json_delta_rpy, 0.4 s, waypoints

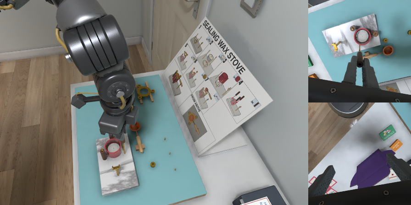R 451 -125 362, 0 0 -100, 36 93 0, 110. L 470 307 172, 0 0 -100, 34 94 0, 12. Base. Camera 512 15 663, 9 62 -78, 100 -9 4

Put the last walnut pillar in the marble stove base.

{"right": {"position": {"x": 0.0, "y": -0.1, "z": 0.3}}, "left": {"position": {"x": 0.1, "y": 0.0, "z": -10.2}, "rotation": {"roll": -0.1, "pitch": 0.7, "yaw": 0.0}, "grip": 0.07}}
